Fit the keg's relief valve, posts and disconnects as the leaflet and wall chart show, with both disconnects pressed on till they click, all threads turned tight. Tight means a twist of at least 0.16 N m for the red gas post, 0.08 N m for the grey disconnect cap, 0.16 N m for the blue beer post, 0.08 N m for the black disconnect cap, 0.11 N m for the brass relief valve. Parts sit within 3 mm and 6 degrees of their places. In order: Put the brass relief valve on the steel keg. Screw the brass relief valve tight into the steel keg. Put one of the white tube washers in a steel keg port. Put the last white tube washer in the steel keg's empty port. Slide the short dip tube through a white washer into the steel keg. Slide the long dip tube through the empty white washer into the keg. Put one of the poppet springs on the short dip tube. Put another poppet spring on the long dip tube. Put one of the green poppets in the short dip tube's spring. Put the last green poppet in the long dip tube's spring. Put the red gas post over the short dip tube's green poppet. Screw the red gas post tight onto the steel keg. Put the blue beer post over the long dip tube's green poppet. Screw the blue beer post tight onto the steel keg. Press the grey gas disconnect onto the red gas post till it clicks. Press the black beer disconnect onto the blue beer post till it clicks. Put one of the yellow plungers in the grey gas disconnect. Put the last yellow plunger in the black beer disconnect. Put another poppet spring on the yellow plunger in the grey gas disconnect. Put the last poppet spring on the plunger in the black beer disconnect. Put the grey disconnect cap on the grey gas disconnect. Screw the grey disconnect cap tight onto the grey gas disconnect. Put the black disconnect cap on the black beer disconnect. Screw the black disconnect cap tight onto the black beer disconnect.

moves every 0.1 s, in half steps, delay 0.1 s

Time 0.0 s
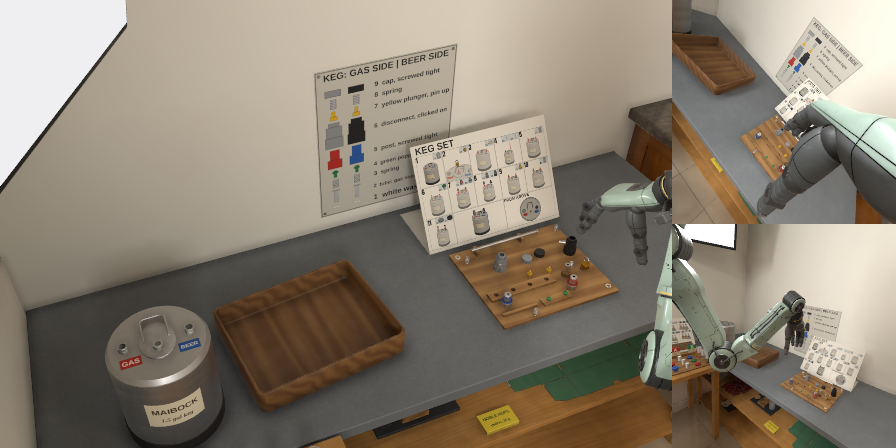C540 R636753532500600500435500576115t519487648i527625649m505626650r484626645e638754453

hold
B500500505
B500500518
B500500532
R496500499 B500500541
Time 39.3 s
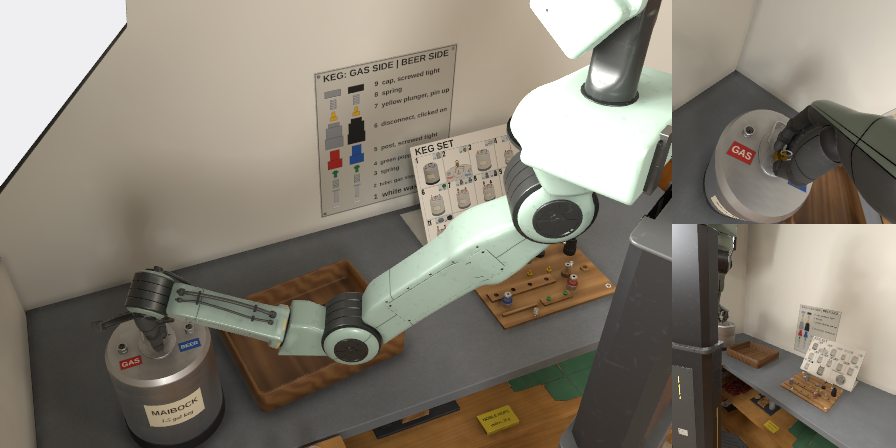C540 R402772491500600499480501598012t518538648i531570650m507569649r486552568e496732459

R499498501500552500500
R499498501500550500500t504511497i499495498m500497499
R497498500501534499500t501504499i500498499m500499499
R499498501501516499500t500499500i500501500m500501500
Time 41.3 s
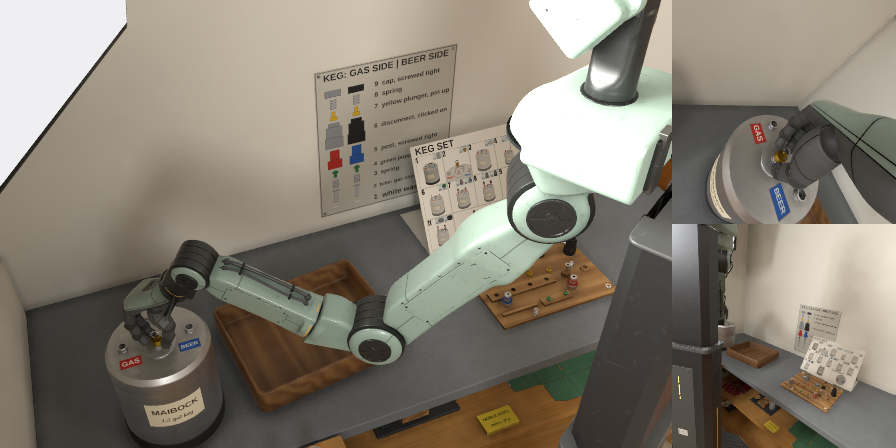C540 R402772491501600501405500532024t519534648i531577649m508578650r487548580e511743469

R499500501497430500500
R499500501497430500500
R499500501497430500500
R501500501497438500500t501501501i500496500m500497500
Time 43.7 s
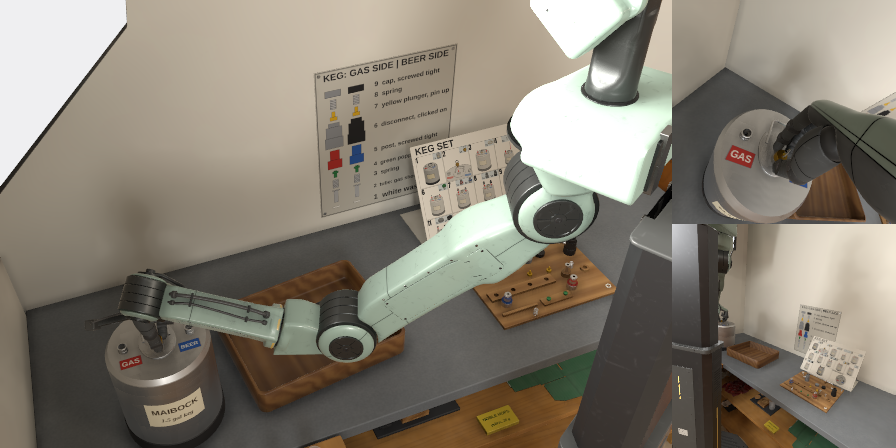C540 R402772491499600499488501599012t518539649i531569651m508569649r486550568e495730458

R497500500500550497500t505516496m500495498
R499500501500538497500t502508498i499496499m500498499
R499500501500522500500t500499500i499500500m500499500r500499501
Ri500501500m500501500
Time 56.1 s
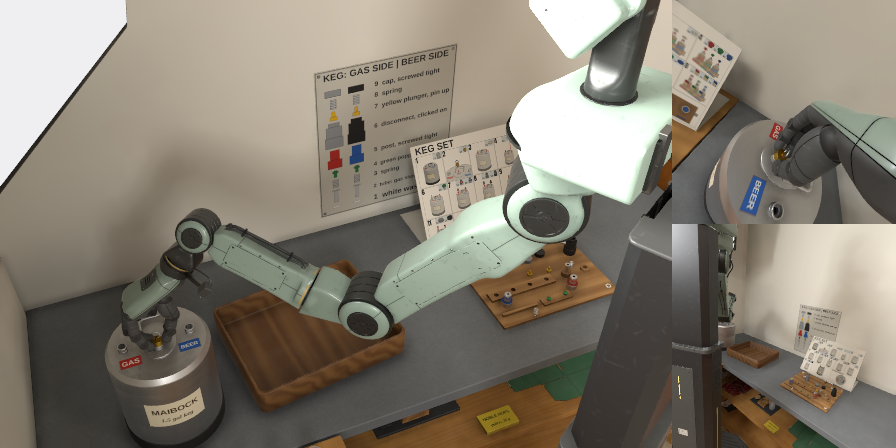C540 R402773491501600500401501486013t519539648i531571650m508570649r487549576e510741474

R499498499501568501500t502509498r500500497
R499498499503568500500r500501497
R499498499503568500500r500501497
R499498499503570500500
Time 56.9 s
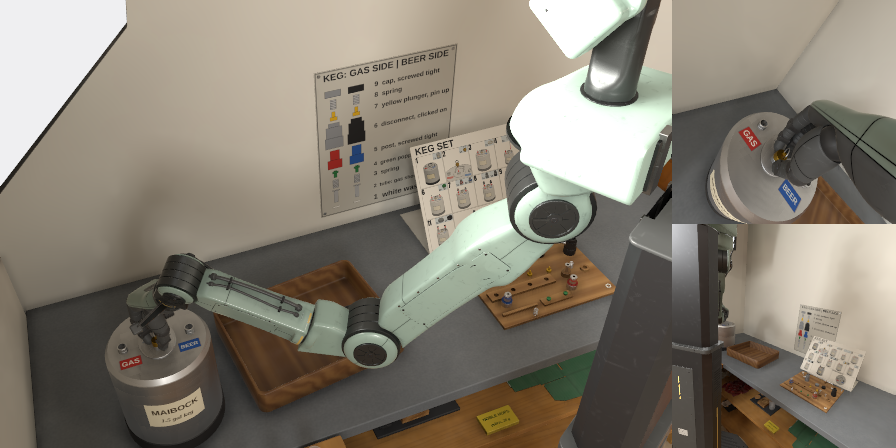C540 R402773491500600499442501581013t519538649i531571650m508570649r487550569e504739461

R499500499501576499500
R497498500501570499500
R497498500501560499500
R497498500501554499500
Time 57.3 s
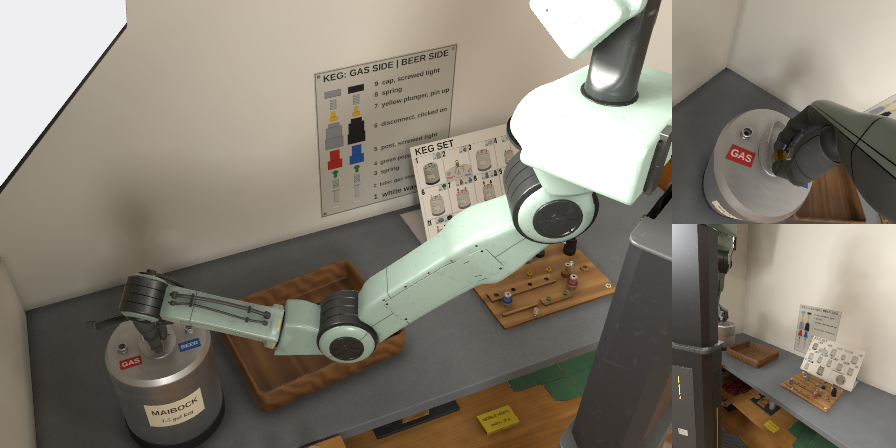C540 R402773491500600500493500600013t518538649i531570650m508570649r487551567e492727458

R497498500501550499500
R497498500499538499500t505510497
R499498501499518499500
hold
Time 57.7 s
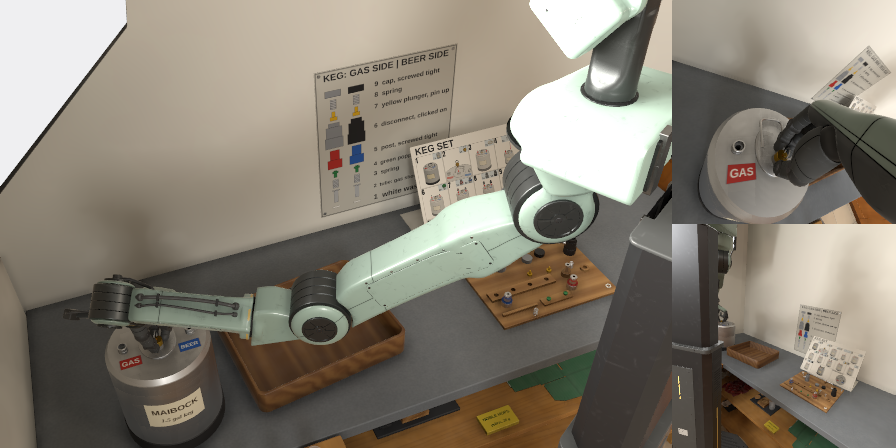C540 R402773491500600500524500597013t517538648i531570650m509571650r487551567e485718458

R500498500
hold
R500498500500502500500t502505499i499498499m500498499
R500498500500504500500t499500500i500499500m500499500
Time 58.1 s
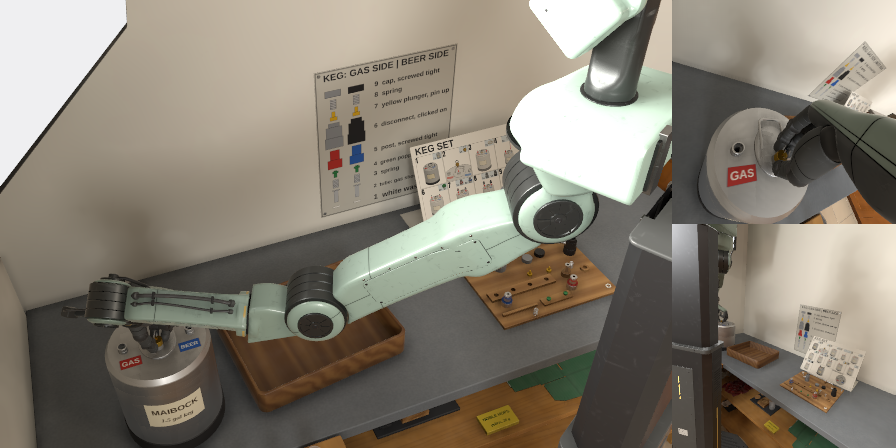C540 R402773491500600500526500597013t518538648i531570650m509571650r487551567e484717458

R500500500499504499500t500499500i500501500m500501500
hold
R500500500500490500500t501499500i500501500m500501500
R500500500500470500500i500502500m500502500
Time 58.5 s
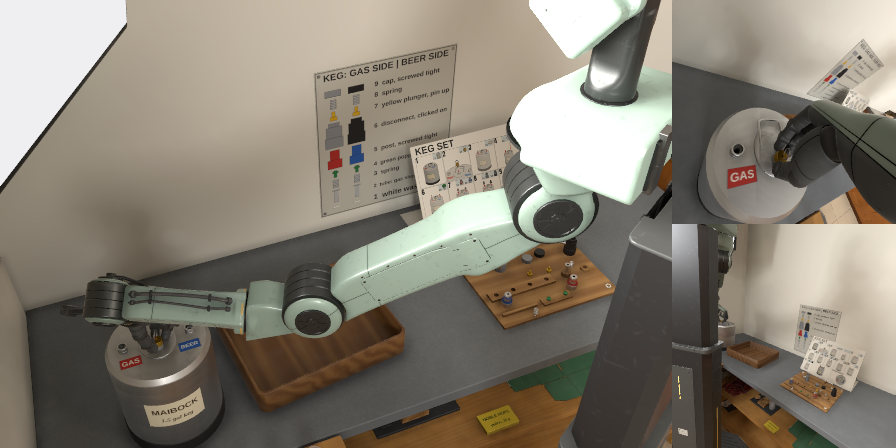C540 R402772491500600500525500597017t518536649i531571650m509572650r487551567e484717458

R500500500500456500500t500496500i500504500m500505500
R501500501500450500500i500504500
R503502500500440500500t500498500i500505500m500504500r500499503
R500502500500430500500t501501500r500497507
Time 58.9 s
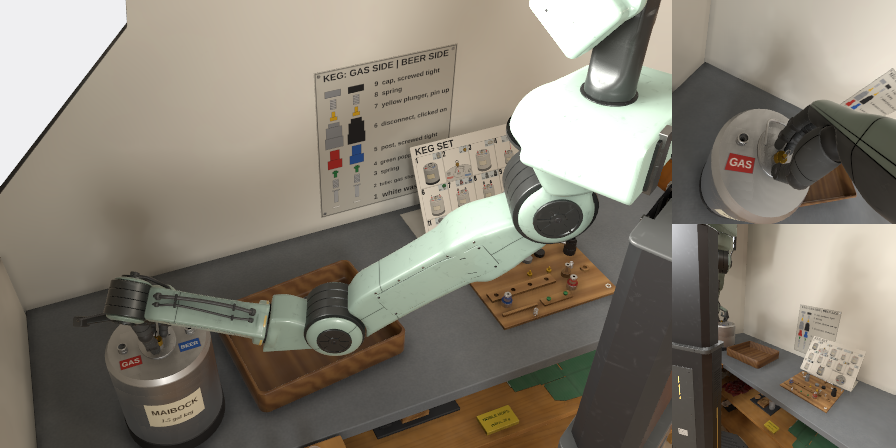C540 R402772491501600500492500600024t518532649i531575650m509577650r487551567e491726458

R501500501499428501500r500498509
R501500501499428501500
R501500501500440503500t501504500i500497500m499496500r500500506
R501500501500466503500t501505500i500495500m499494500
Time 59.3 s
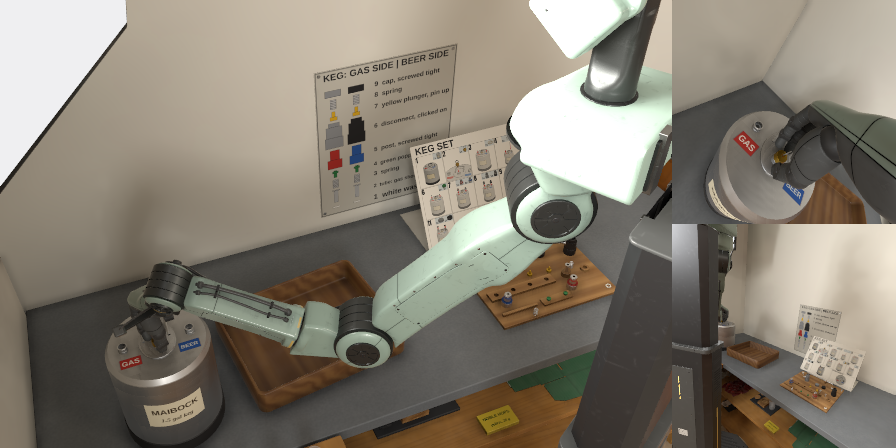C540 R402772491500600500437500578024t519534649i531577650m508577650r487549577e506740462

R500502500499488501500t501505500
Rt500499500i500495500m500494500
R499500501500500500500i500495500m500495500
R499500501i500495500m500494500
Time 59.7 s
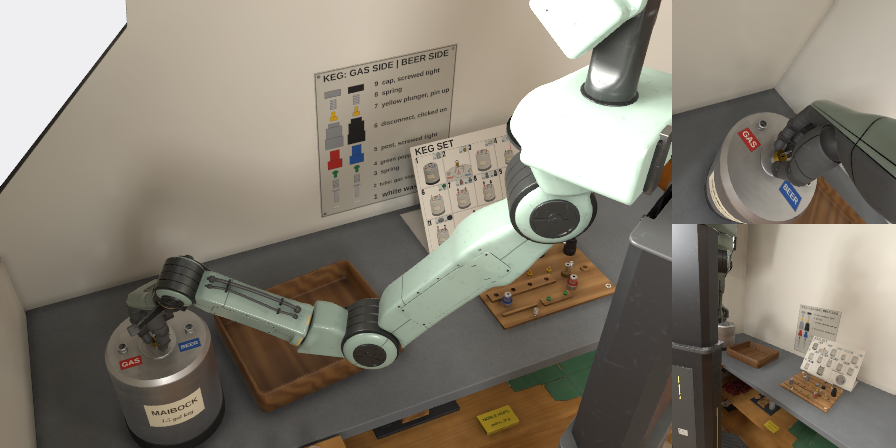C540 R402772491500600500433500574016t519536649i531572650m508571650r487549579e507741462

Rt501505499i499499499m500498499
R501500499t502516496i498496498m500495497r500500498
R503500497t503526492i498491496m500491494r500500496
R501500499500510500500t503527491i498488496m499489494
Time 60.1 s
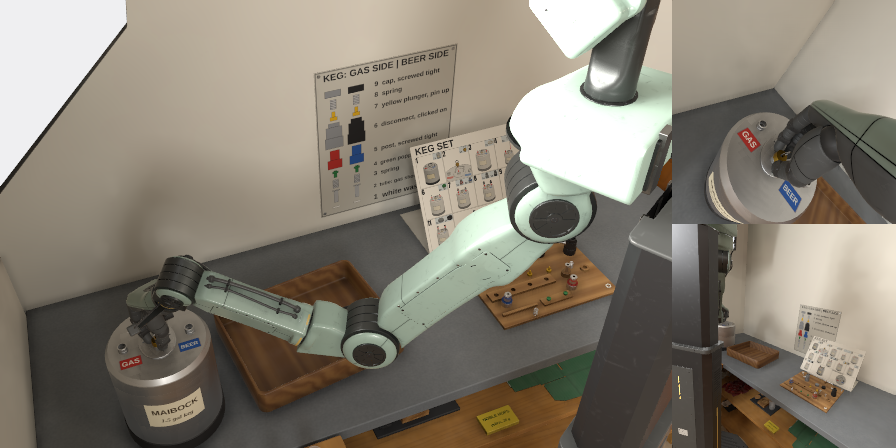C540 R402773491500600500433500574012t519538648i530570650m508569650r487549577e507741462

R500500500500530500500i498487495m499487494r500500497
R500500500500544500500r500500497
R500500500500548500500r500500497
R500500500500550500500r500501497
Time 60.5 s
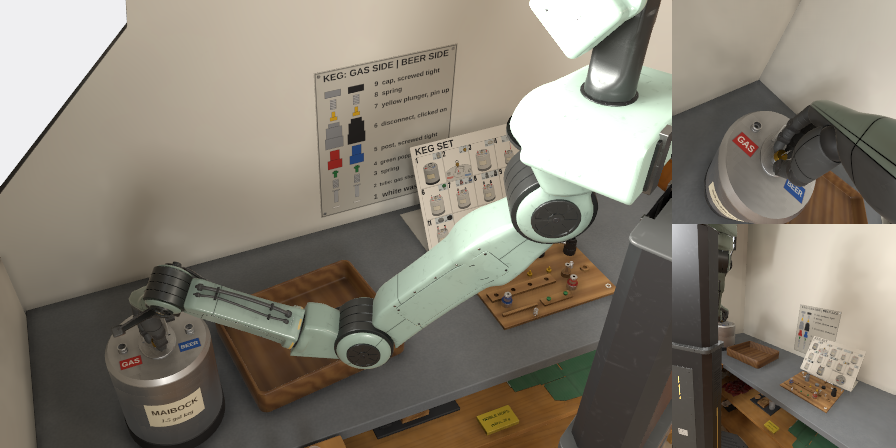C540 R402773491500600500453500588011t517539648i531569649m508569650r487549574e504739461

R500500500501550499500t506525491r500501497
R500500500500550497500
R500498500499550499500t508525491i497489496r500501497
R503498500500540500500
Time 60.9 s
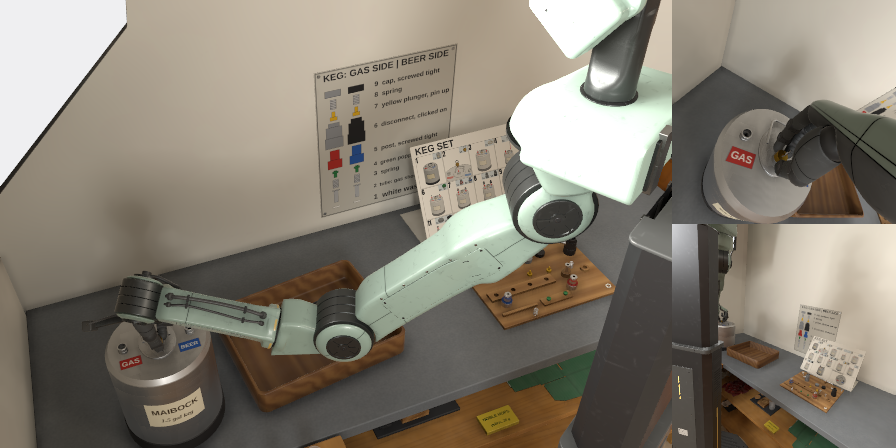C540 R402773491500600500495500600011t514539648i531568649m508570650r487550570e493728458

R503498500501520499500t511525491m499486493r500501498
R503498500500504500500t506514496i499494498m499492496
R503498500500494500500t500501500i500499500m500499500r500499501
R503498500500492500500t500499500i500501500m500501500
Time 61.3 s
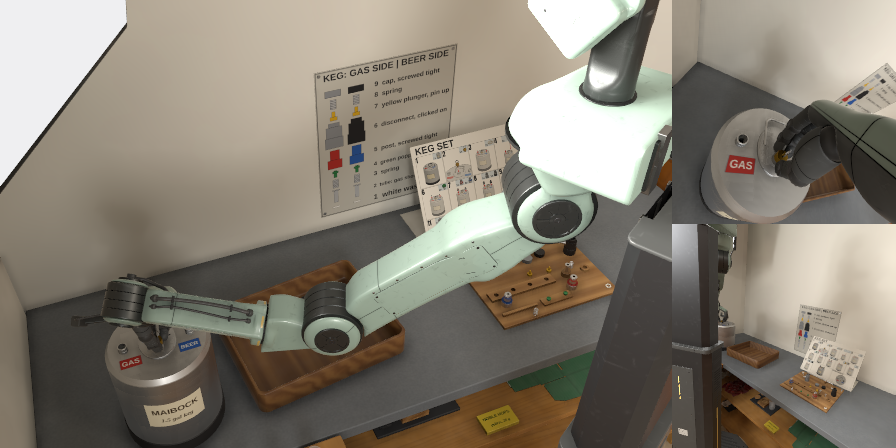C540 R402773491500600500502500600011t514539648i531569649m508570650r487551568e491726458

hold
Rt500500499i500500499
R500500500t500499500i500500499m500501500
Rt500496500i500504500m500505500
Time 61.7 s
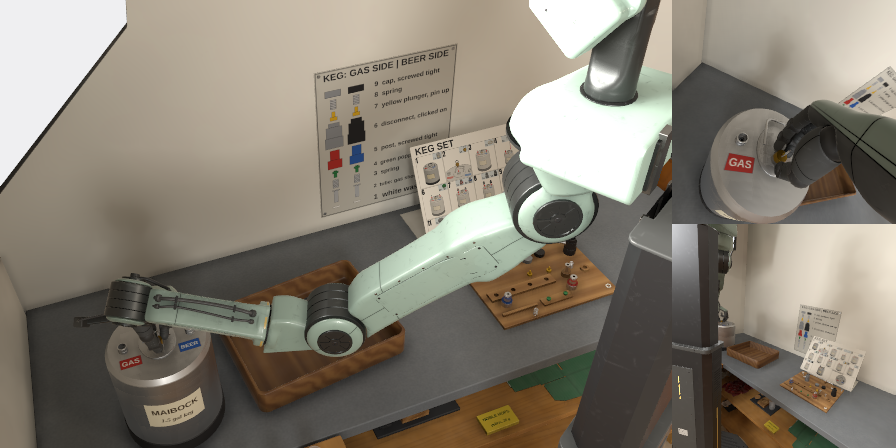C540 R402773491500600500500500600015t514537648i532571649m508571650r487550569e492727458

Rt503494500i500508500m500509499r500499505
Rt504496501i499508501m500507500r500499507
Rt504499501i499504501m500503500r500499507
R500500500500486500500r500500505
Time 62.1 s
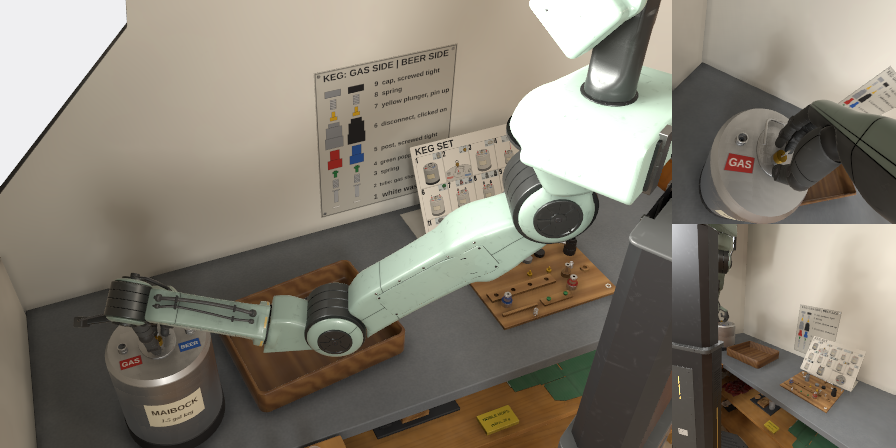C540 R402772491500600500500500600028t517532648i531579650m508579650r487549575e492727458

R500500500499458499500r500500503
R500500500499438499500t501501500r500500502
R501500501499430501500
R501500501500426503500
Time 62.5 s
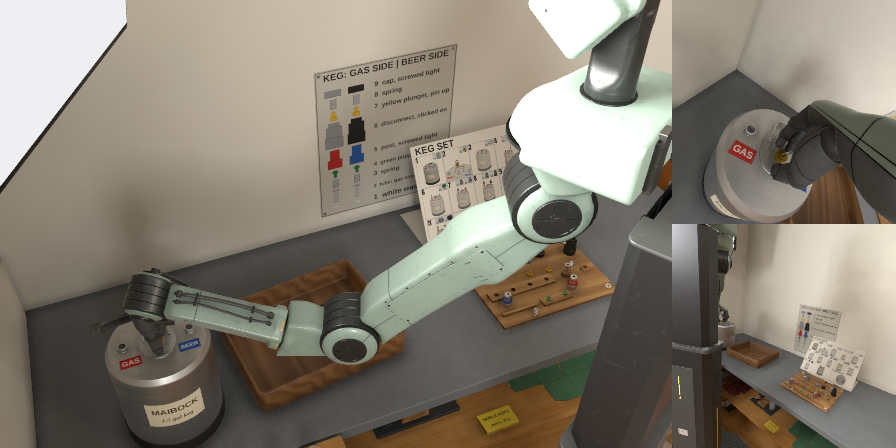C540 R402772491501600500465501594027t519533649i530579650m508579650r487548579e498733459

R501500501500434503500
R501500501500464500500
R500500500500490500500
hold
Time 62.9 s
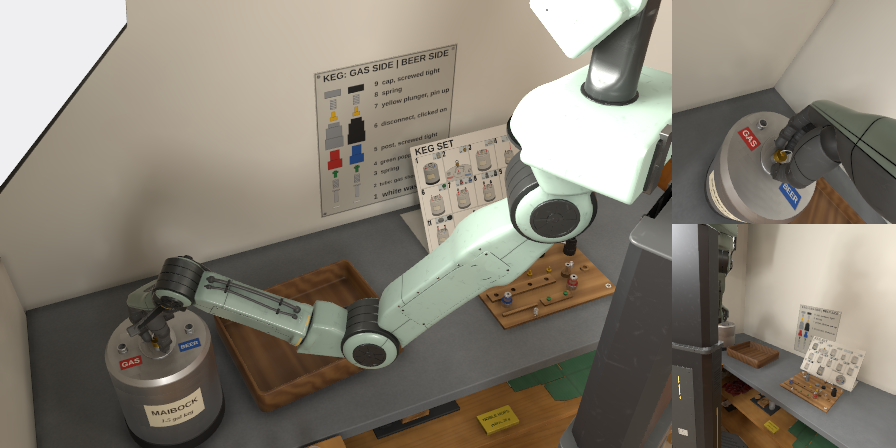C540 R402772491501600500433500574027t519533649i530579650m508579650r487548579e507741462

Rt500503500i500496500m500498500
Rt500506500i500494500m500495500
Ri500494500m500495500
Rt500505500i500494500m500495500
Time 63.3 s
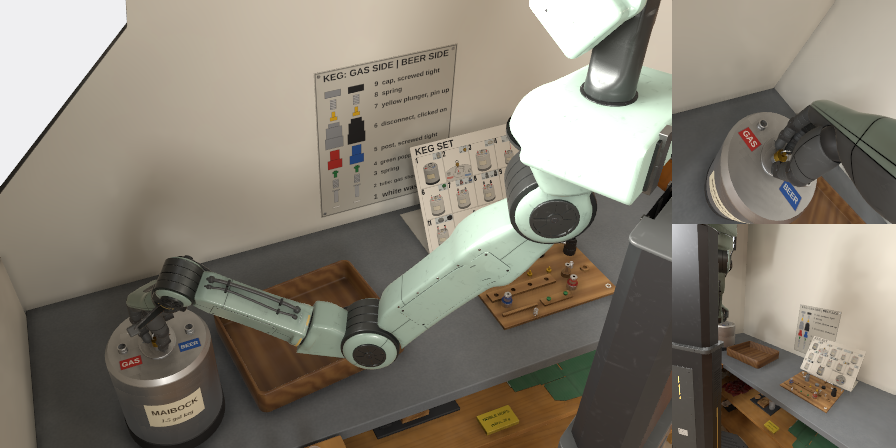C540 R402772491500600500433500574018t519537649i531574650m508575650r487548579e507741462

Rt500500499i500494500m500495500
Ri500499499m500495500
Rm500498500
Rt501510498i499493498m500498498r500500499
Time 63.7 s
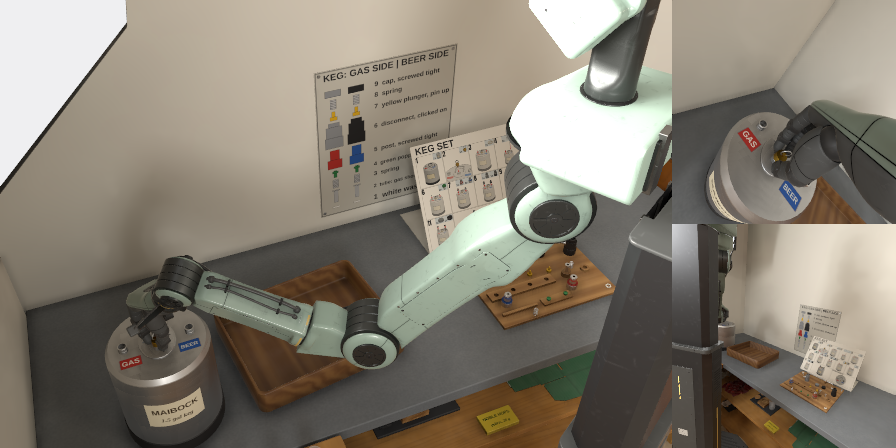C540 R402773491500600500433500574016t519536648i531572650m508571650r487548579e507741462

Rt502519495i498489497m500494496r500500497
Rt502521494i498488496m500493496r500500496
Ri498488496
Rm499493497r500500497
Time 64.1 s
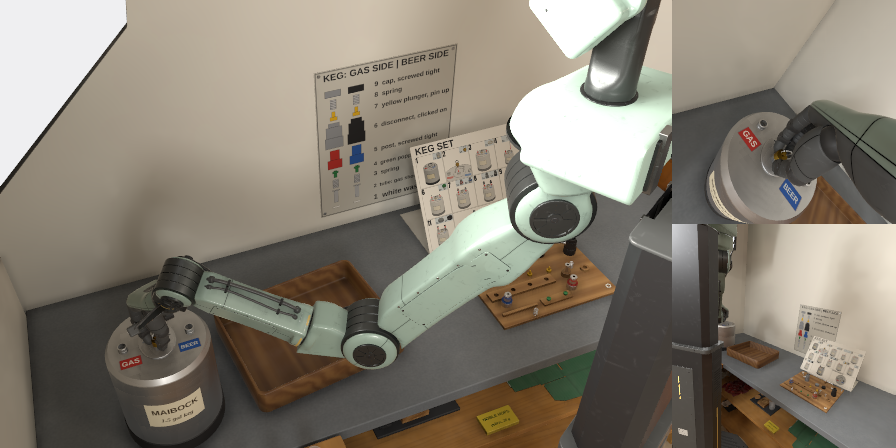C540 R402773491500600500433500574012t519539648i531570650m508571649r487548576e507741462

Rr500500497
Rr500500497
Rr500501497
hold
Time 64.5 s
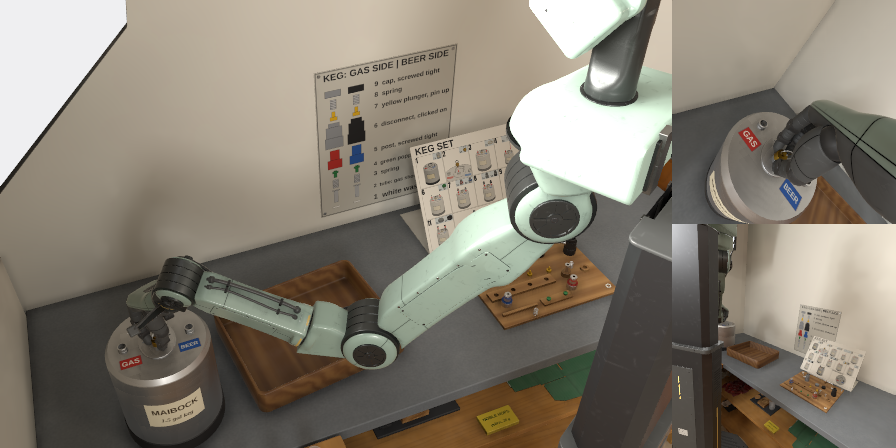C540 R402773491500600500433500574012t519539648i531570650m508570649r487548572e507741462

Rr500501497
R500500503500506500500
R500500503500526500500r500501498
R501500501500542500500t503520494r500501498
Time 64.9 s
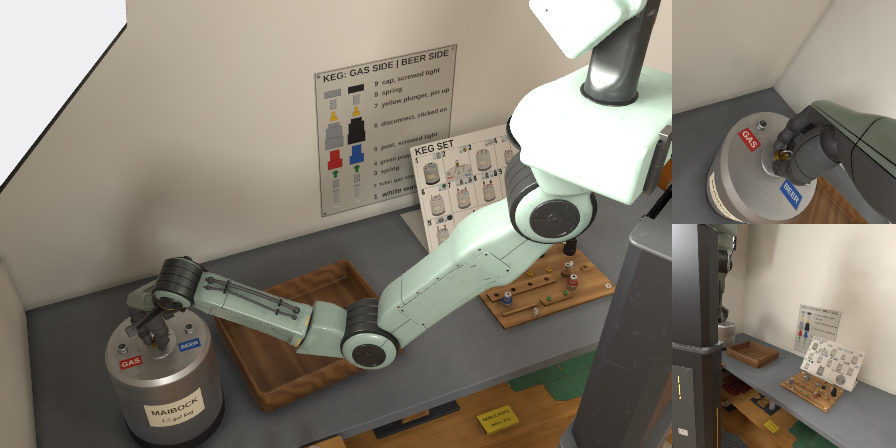C540 R402773491500600500437500577012t519539648i531570650m508570649r487550569e507741462

R500500500500548500500t504522493i497488496m500492497r500502499
R501500501500550500500
R501500501501550499500t507518495i497490497m500492497r500501499
R501500501501550499500t509520494i497490496m500491496
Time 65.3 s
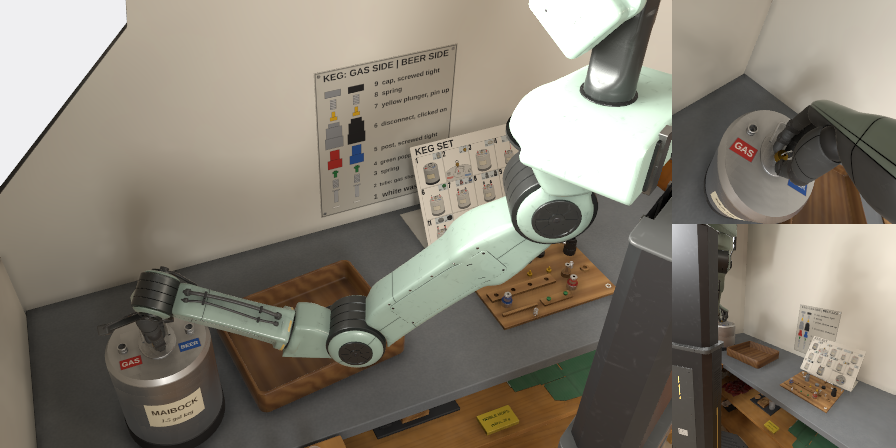C540 R402773490499600500469500595010t514540648i531568650m508571649r487552568e500736459

R503500503500550500500t511523493i497489496m499489495
R506500503499544499500t514526491m499487494
R506500503500526497500m499486494
R506500503500506497500t510517495i498493497m500491496
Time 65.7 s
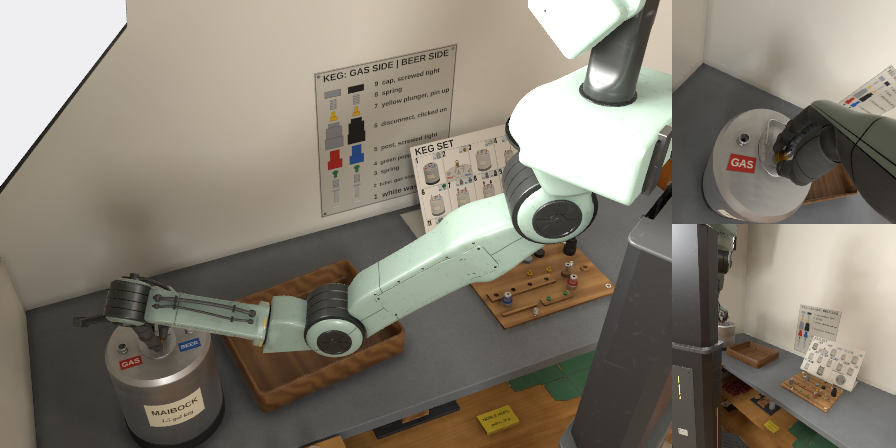C540 R401773491499600500502500600009t512541648i531567650m508572650r487552567e492727458

R506500503499496499500t503504499i499498499m500498499
R506500503500494500500t500499500i500501500m500501500
R504500501500496500500
Rt501500500i500501500m500502500
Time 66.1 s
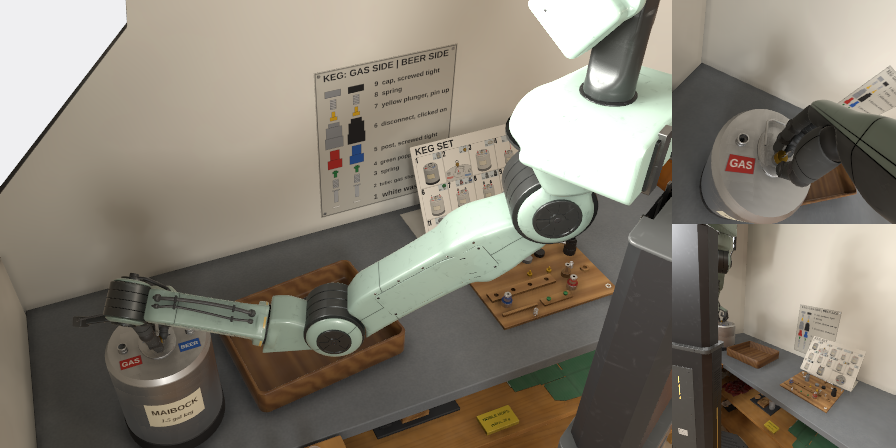C540 R402772491500600500500500600013t512538648i532569650m508572650r487552567e491727458

Rt501500500m500502500
Rt500497499i499503499m500504500
Rt503494500i500510499m500507500r500498505
Rt506494500i500511499m500505500r500497507
Rt506498501i500507500m500502500r500498509
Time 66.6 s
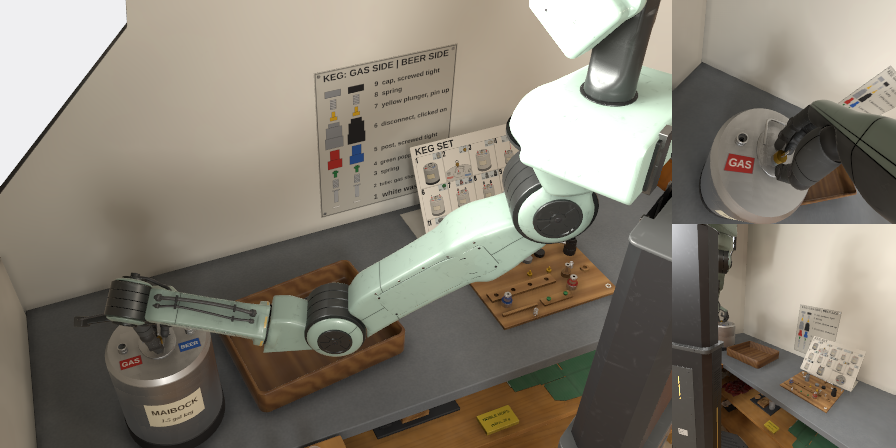C540 R402773491500600500500500600027t515532648i531578649m508579650r487550571e492727458

R500492500i499501501r500499507
R500470500r500499505
R500456500t501501500
R500470500r500500502
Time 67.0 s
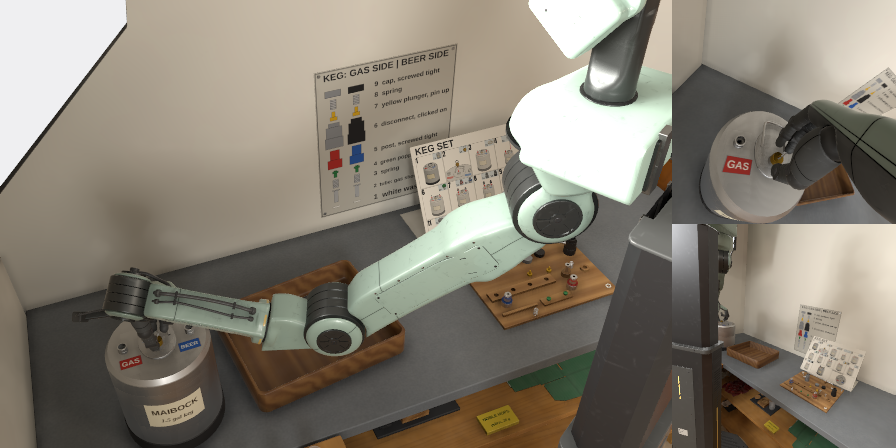C540 R402767491500600500500500600027t519533649i531579650m508579649r487548579e491726458

R503488500
hold
hold
hold
Rt500498501i500504501m500498499
